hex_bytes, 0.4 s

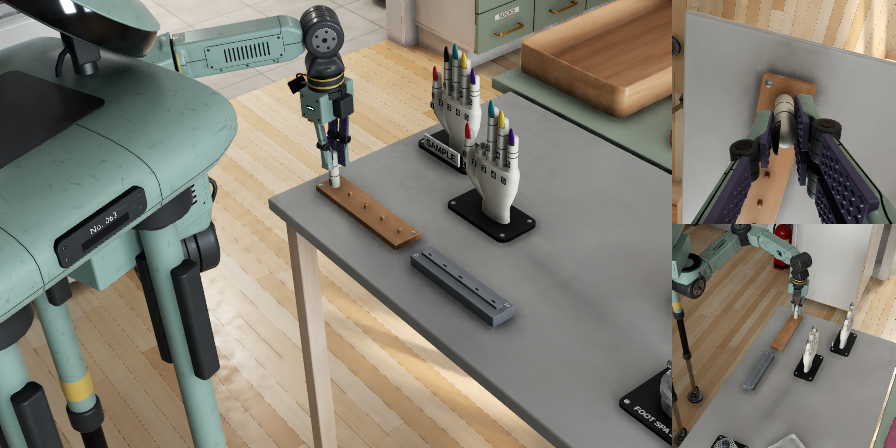R -76 961 1528, 0 100 0, 67 0 74, 16. Base. Camera 1034, -4 59 81, 100 7 0

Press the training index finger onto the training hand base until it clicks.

8017FF781800800800EEE800800800
